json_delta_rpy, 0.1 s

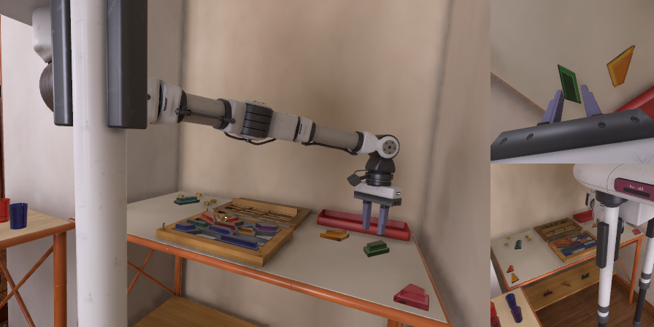R 699 -518 69, -1 0 -100, 65 76 0, 33. Base. Camera -113 -375 297, 96 28 -10, 29 -96 6

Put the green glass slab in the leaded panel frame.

{"arm": {"position": {"x": -0.1, "y": -1.5, "z": -1.5}}}
